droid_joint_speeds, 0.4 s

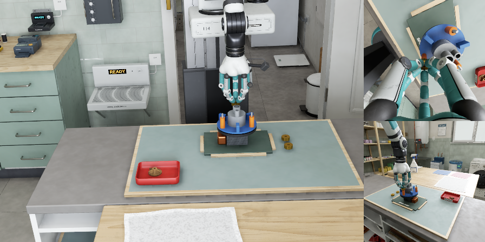R joints -1 29 117 0 33 80, 523 12 160, 0 0 -100, 19 -98 0, 15, tips 0 -15 147, 14 -5 147, 9 13 147, -9 12 147, -15 -5 147. Torso joints 834. Base. Camera 2062 -191 849, -90 1 -44, 4 100 -6

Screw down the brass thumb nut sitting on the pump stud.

[-0.01, 0.00, 0.00, -0.02, 0.00, -1.97, 0.91, 0.000, 0.000, 0.000, 0.000, 0.000, 0.000, 0.000, 0.000, 0.000, 0.000, 0.000, 0.000, 0.000, 0.000, 0.000, 0.000, 0.000, 0.000, 0.000]
